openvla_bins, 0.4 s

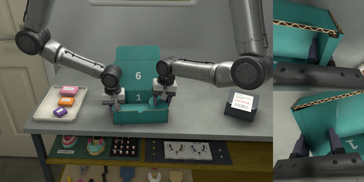R 107 47 1073, -11 82 56, -99 -6 -10, 45. L -96 84 1084, 1 82 57, -100 3 -4, 9. Base. Camera 704, 0 -83 -57

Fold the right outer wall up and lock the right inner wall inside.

132 143 138 128 140 111 0 128 128 128 128 128 128 0 128 128 128
